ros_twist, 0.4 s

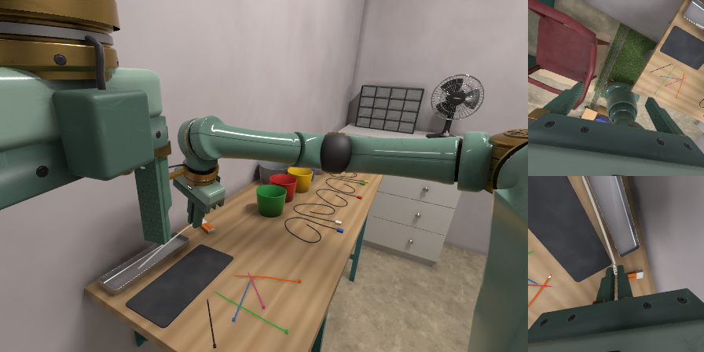R 675 -176 83, 24 -15 -96, 90 -34 27, 7. L 514 190 283, 0 0 -100, 0 -100 0, 110. Camera 377 284 408, 27 -89 -37, -95 -31 4

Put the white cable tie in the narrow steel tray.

right_twist: {linear: {x: 0.110, y: 0.014, z: -0.022}, angular: {x: 0.06, y: -0.22, z: 0.32}}
right_gripper: {position: 0.000}
left_twist: {linear: {x: 0.000, y: 0.000, z: 0.000}, angular: {x: 0.00, y: 0.00, z: 0.00}}
left_gripper: {position: 0.110}
